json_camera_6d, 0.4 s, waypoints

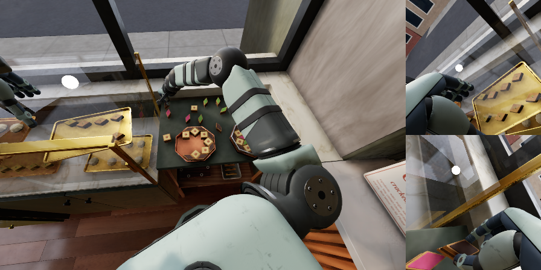R -191 -171 759, 0 51 86, -67 -64 38, 10, tips 13 23 105, 13 55 106, 5 37 57, -8 34 52. L -352 -60 299, 0 53 85, 50 74 -46, 81, tips 13 10 103, 18 -89 104, 3 -89 105, -11 -90 102. Base. Head -30 58. Camera 616, 0 -53 -85
{"right": {"position": [-0.191, -0.171, 0.759], "rotation": [-0.742, 0.575, -0.346, -0.671, -0.636, 0.381], "gripper": 0.010, "thumb": [0.013, 0.023, 0.105], "index": [0.013, 0.055, 0.106], "middle": [0.005, 0.037, 0.057], "ring": [-0.008, 0.034, 0.052]}, "left": {"position": [-0.352, -0.060, 0.299], "rotation": [0.867, -0.423, 0.264, 0.499, 0.737, -0.457], "gripper": 0.081, "thumb": [0.013, 0.010, 0.103], "index": [0.018, -0.089, 0.104], "middle": [0.003, -0.089, 0.105], "ring": [-0.011, -0.090, 0.102]}, "base": [0.000, 0.000, 0.000], "head": [-0.522, 1.014]}

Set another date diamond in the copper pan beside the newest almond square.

{"right": {"position": [-0.130, -0.047, 0.678], "rotation": [-0.802, 0.514, -0.305, -0.598, -0.687, 0.412], "gripper": 0.000, "thumb": [0.013, 0.029, 0.104], "index": [0.014, 0.050, 0.105], "middle": [0.005, 0.037, 0.058], "ring": [-0.008, 0.034, 0.052]}, "left": {"position": [-0.352, -0.060, 0.298], "rotation": [0.867, -0.422, 0.265, 0.499, 0.737, -0.457], "gripper": 0.081, "thumb": [0.013, 0.010, 0.103], "index": [0.018, -0.089, 0.104], "middle": [0.003, -0.089, 0.105], "ring": [-0.011, -0.090, 0.102]}, "base": [0.000, 0.000, 0.000], "head": [-0.522, 1.013]}
